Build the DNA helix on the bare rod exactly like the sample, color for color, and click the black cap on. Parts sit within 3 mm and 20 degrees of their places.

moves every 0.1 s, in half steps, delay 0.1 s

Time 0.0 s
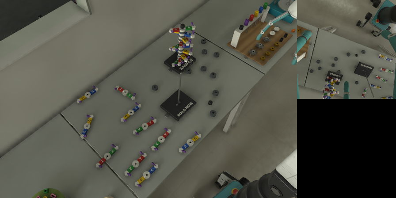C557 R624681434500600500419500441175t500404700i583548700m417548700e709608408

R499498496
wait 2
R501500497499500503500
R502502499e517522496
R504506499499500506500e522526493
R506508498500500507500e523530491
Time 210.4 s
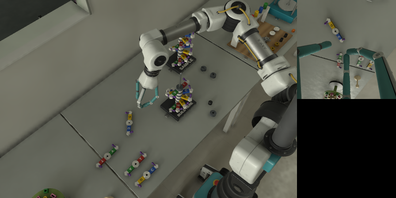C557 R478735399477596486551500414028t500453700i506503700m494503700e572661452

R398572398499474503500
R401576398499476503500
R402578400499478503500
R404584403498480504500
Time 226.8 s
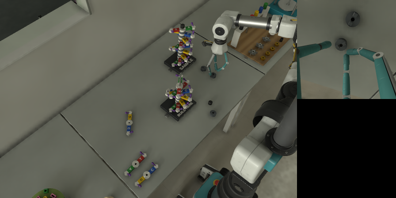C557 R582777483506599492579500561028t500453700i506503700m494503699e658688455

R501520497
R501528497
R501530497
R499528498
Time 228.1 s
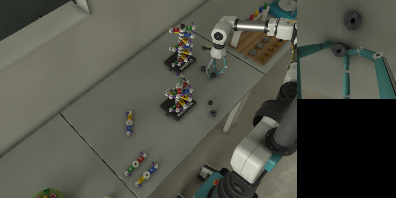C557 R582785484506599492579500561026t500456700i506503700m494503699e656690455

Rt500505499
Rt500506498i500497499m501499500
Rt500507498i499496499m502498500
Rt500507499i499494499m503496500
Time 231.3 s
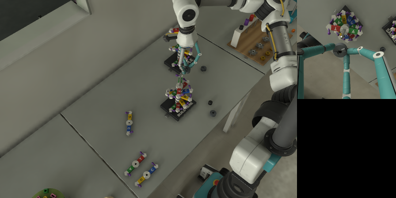C557 R532711435509599495550500586021t500463700i507503700m495503701e609656460

hold
hold
hold
R488500501501498497500
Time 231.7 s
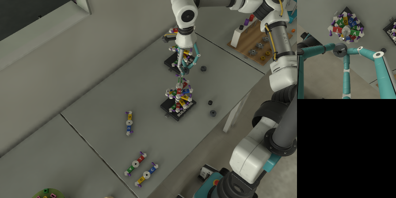C557 R531711434509599495550500586021t500463700i507503700m495503701e609656460

R478502503501494494500
R470506506501494494500
R471506508501494494500
R481508504
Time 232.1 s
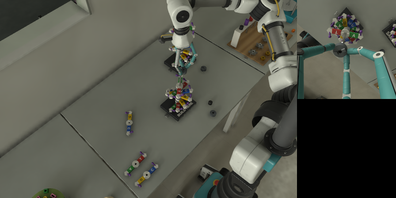C557 R528712435511599495548499588021t500463700i507503700m495503701e605656460

R488508501501496497500
R494512499
R498512497
R499514498
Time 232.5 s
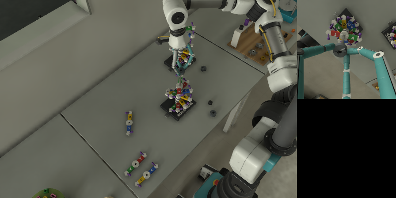C557 R526714436513599495546498589021t500463700i507503700m495503701e601656460

R501516497
R501520497
R501526497
R501538497
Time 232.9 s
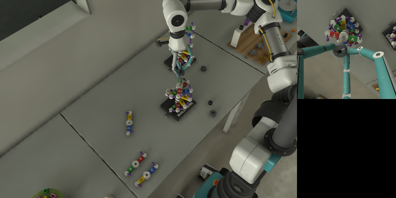C557 R526717436513599496546498589021t500463700i507503700m495503701e601657460

R499550496
R499564496e506528508
R501572497e506530508
R501572497e506532508
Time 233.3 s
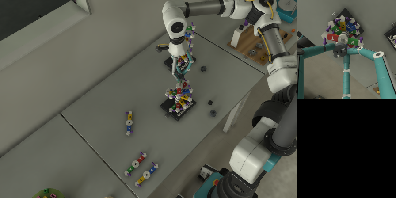C557 R526725436513599496546498589021t500463700i507503700m495503701e602661461

R501564497e505526507
R501552497e506522505
R499538496e506522505
R501524497e508516504
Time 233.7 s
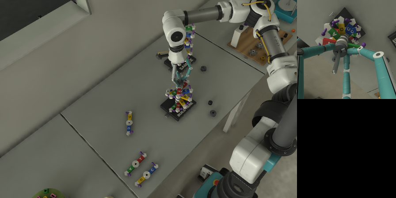C557 R526736436513599495546498589021t500463700i507503700m495503701e602665462

R501518497
hold
hold
hold
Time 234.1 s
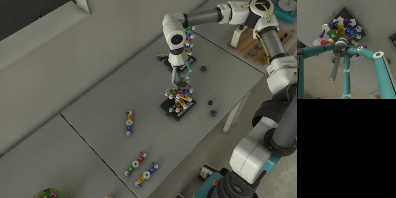C557 R526739436513599495546498589021t500463700i507503700m495503701e602667462

Rt500490500i498500499m499500498
Rt500483499i496501499m498500497
Rt500481500i495501499m498500497
Rt500494500i497500500m499500499
Rt500505500i500499500m501500501
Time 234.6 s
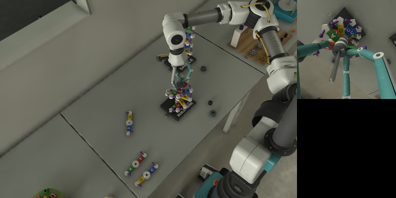C557 R526739436513599495546498589032t500447700i505504699m493504698e602667462

Rt500508500i501499500
Ri501499500
Rm501499501
hold
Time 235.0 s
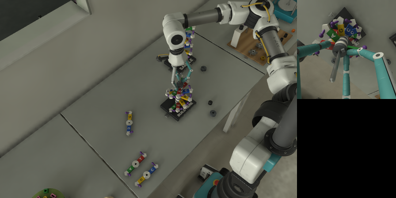C557 R526739436513599495546498589028t500453700i505504700m493504700e602667462

hold
Rm502500500
Rm503499499
Rm502499499
hold
Rm501500500
R501496502
R501492504m501500500
R497478507
R488460508500504500500
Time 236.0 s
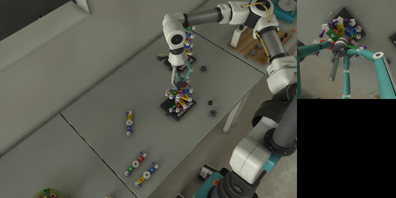C557 R526739436513599495546498589028t500453700i506504700m494503700e602667463

R465444512500514500500
R438440516499528498500
R408458507498542497500
R385482492498554497500
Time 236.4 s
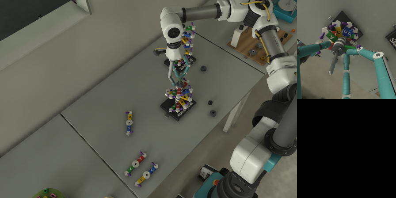C557 R522731439513599494552498586028t500453700i506503700m494503700e599664461

R379508464498564497500
R383522435496568498500e401510469
R396528409496572498500
R411526389496574501500
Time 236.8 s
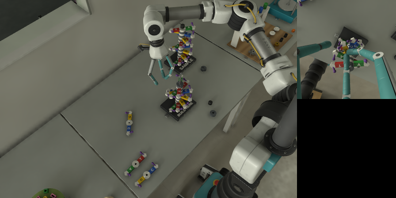C557 R503731435513598488576498565028t500453700i506503700m494503700e582664457

R427526373496574501500
R440528364496574501500
R452532356494574502500
R460536350493574500500e462508480
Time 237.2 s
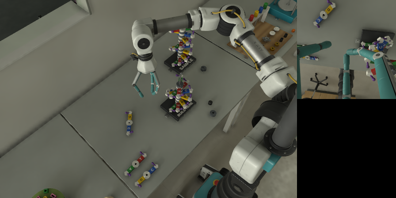C557 R490736416507598482596499529028t500453700i506503700m494503700e571665452

R471542348493574500500
R480546344494572502500
R489552343492570503500
R496556343492568503500
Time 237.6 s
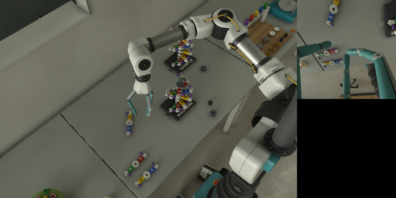C557 R483742392498597478599499489028t500453700i506503700m494503700e564666448

R503560345492566503500
R507564347493564505500
R511570350495560503500
R513576353495556503500e428486431
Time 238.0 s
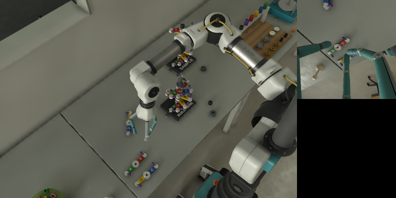C557 R482752367488597477589500454028t500453700i506503700m494503700e556666442

R516582361495548503500
R517584372495542503500
R515580395497530502500
R513570420497518502500
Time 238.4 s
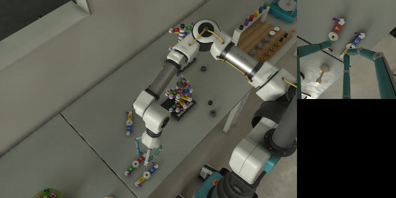C557 R484765345480596480572501431028t500453700i506503700m494503700e543664429

R509556450498510501500
R507542471
R503528483
R502518492
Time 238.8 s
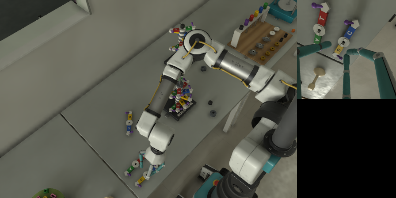C557 R485775335477595480566500425028t500453700i506503700m494503700e536667421

R499510496
hold
hold
hold
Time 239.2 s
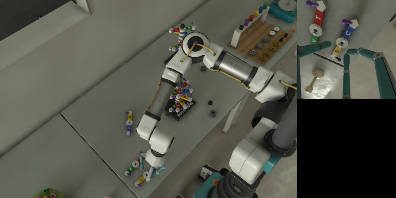C557 R485777334477595480566500425028t500453700i506503700m494503700e535668420

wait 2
R502504499
R502512499
R502522499
R502528499
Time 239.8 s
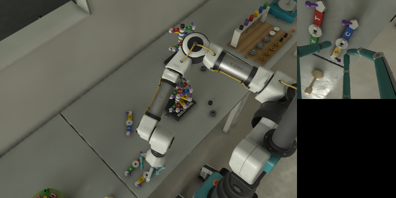C557 R485779334477595480566500425028t500453700i506503700m494503700e535669420

R502530499
R502528499
R501524497
R501518497
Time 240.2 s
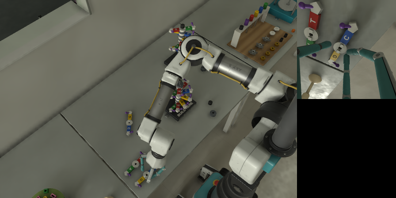C557 R485783334477595480566500425028t500453700i506503700m494503700e534672420

hold
hold
hold
hold
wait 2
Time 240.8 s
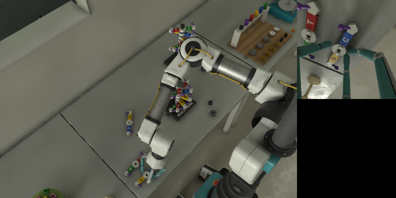C557 R486785334477595480566500425028t500453700i506503700m494503700e534673420

R502500499
hold
hold
Rt500512500
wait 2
Rt500506499m500499499
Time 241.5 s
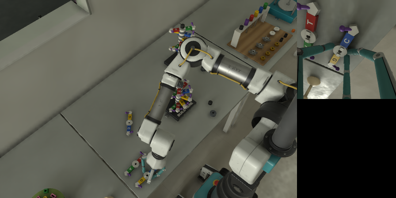C557 R486785334477595480566500425023t500462700i506504700m494504700e534673420

Rt500508498i499498500m501497499
Rt500509497i499497499m501496498
Rt500509498i499496499m502494498
Rt500509498i499494498m503492497
